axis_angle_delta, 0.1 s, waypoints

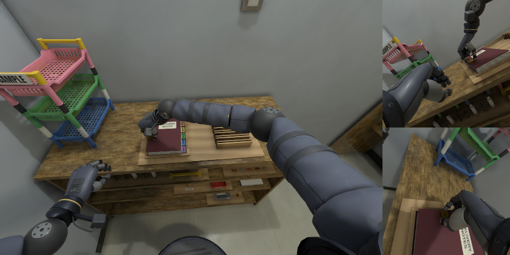R 580 111 62, 0 0 -100, 53 85 1, 9, tips 14 31 124, 17 64 126, 7 45 69, -10 42 62, -22 41 56. L 406 248 102, 55 -14 -82, -83 4 -56, 8, tips 15 -35 124, 21 -58 126, 4 -58 125, -12 -59 122, -28 -61 109. Base. Head -8 48. Camera 128 -10 611, 66 -9 -75, -13 -99 0

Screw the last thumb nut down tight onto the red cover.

right position: -0.1 0.0 0.0; rotation: -0.39 0.37 -0.84 0.9; gripper: 0.8; thumb: 0.2 -0.2 0.0; index: -0.2 0.2 0.0; middle: 0.0 0.0 -0.1; ring: 0.0 0.0 0.0; little: 0.0 0.0 0.0
left position: 0.0 0.0 0.1; rotation: 0.05 0.18 -0.98 0.6; thumb: 0.0 0.0 0.0; index: 0.0 0.1 -0.1; middle: 0.0 0.0 0.0; ring: 0.0 -0.1 0.0; little: 0.0 0.0 0.0
base: 0.0 0.0 0.0
head: 0.1 -0.1
